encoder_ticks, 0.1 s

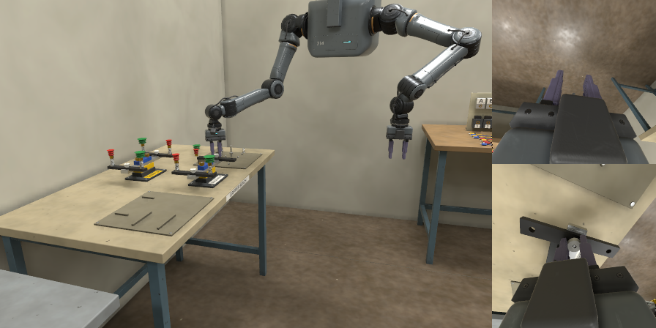R joints 20 6 20 61 10 -82 104, 502 -429 90, -1 1 -100, -71 71 1, 24. L joints 38 69 -80 108 -54 -27 135, 301 370 137, 0 0 -100, 30 -96 0, 41. Torso joints 704. Base. Camera 1864 684 544, -79 -54 -28, -56 83 -3
2271,2115,2280,2741,2161,1117,3232,24,2475,2835,1133,3272,1429,1735,3585,41,704,0,0,2048

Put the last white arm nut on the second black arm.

2268,2118,2278,2744,2127,1116,3293,35,2476,2838,1134,3274,1427,1737,3585,41,703,0,0,2048
